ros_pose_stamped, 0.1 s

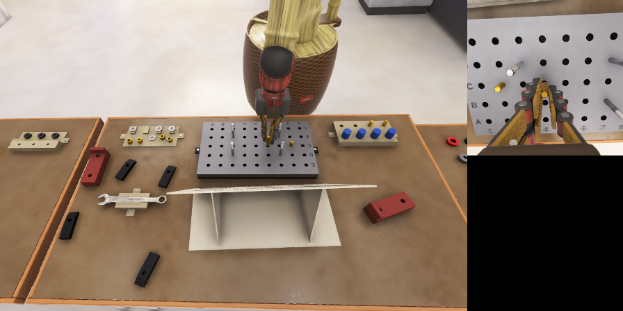R 382 -245 82, 0 0 -100, -33 -95 0, 9. Base. Camera 858 -497 709, -57 15 -81, 31 95 -4
pose: {position: {x: 0.3818, y: -0.2449, z: 0.0823}, orientation: {x: -0.986, y: 0.166, z: 0.001, w: 0.002}}
gripper: {position: 0.0087}
base: {forward: 0.0000, left: 0.0000, turn_left: 0.000}

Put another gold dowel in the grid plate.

pose: {position: {x: 0.3810, y: -0.2449, z: 0.0797}, orientation: {x: -0.986, y: 0.166, z: 0.000, w: 0.002}}
gripper: {position: 0.0065}
